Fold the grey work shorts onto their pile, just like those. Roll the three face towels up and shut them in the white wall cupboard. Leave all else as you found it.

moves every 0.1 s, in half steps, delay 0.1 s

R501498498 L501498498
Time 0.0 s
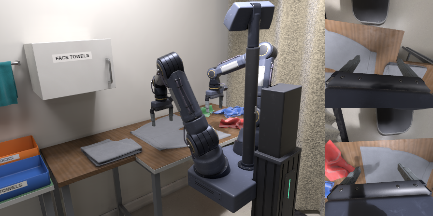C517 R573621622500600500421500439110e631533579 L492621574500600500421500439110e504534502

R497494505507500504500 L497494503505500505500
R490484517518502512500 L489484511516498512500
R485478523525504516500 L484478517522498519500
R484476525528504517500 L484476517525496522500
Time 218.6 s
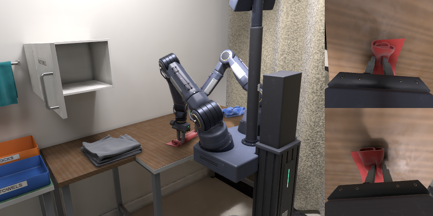C517 R549666640496600504571506429020e598544635 L518666607496600503429495570022e506540568

hold
R503502497499500498496 L499502498499500498496
L501502498
R503502497499500498496 L501502498500500500496
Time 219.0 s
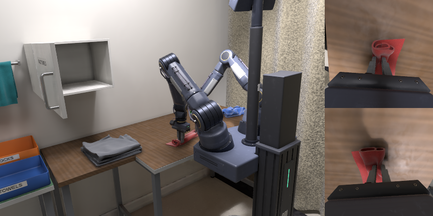C517 R549666640496600504571506430014e598544635 L518666607497600504429495570016e505540568

hold
R503502497500500500497 L501502498500500500497
hold
L499502498498500501497
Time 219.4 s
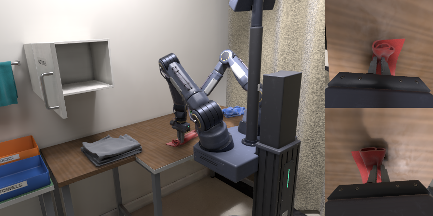C517 R549666640496600504571506430011e598544635 L518666607496600504429495570012e505540568

hold
R504502499499500498497 L499502498500502500497
R504502499499500498506
R502502499500500500506 L499502498500500500500
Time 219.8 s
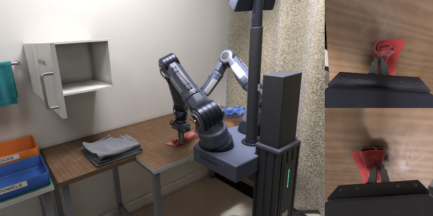C517 R549666640496600504571505430009e598544635 L518666607496600504429495570006e505540568

hold
hold
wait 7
R509492494492506492500 L499492498492504494500
R513484488483510484500 L499482498484510486500
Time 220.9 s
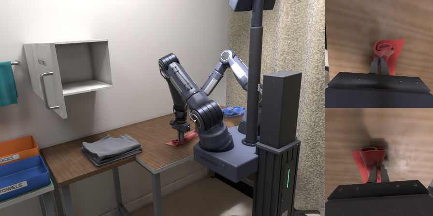C517 R549666640496600504571505430009e598544635 L518666607496600503429495570006e504540567

R511482487478510479500 L498480499478510481500
R509484487475508478500 L499484496475508478506
R508486490473508476500 L499486498473508476500
R506488492471508477500 L500488500473508476500
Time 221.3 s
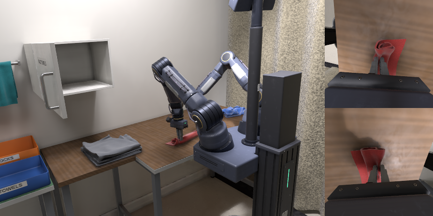C517 R551662637511599488565484426009e599549639 L517662607510599487434516574006e493547565

R506490492471508477500 L498490501473508476500
R506490492473506476500 L498492501473506476500
R506492492473506476500 L499492502473506476500
R502494493471504479500 L497494505473504478500
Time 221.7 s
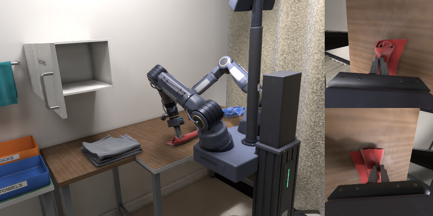C517 R552660636526591468557459429009e595557643 L517660608526591468443541571005e489557569

R499496498471502479500 L495496505471504479500
R497498503471502479500 L494498508470502479500
R494498508471502479506 L492498508470502479500
R493498512473502478500 L492498510472502481500
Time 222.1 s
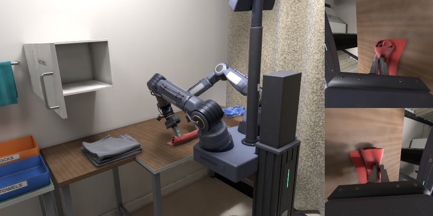C517 R552660636538577449547437438008e589570645 L516660610538578450453563562005e490571576

R491500513474502480500 L491500511474502480500
R491502513476502482500 L491502513476502482500
R490506515484500488506 L488506516484500488500
R486512518492500494500 L486512518492500494500
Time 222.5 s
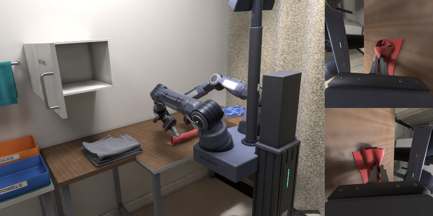C517 R550660640547561436536421451007e581586643 L513660613547562437463579550005e494586582

R486520518502500501500 L486518518501500502500
R488524518510500506500 L488524516508500508500
R494516510510498506500 L492516508
R499506502 L498506501
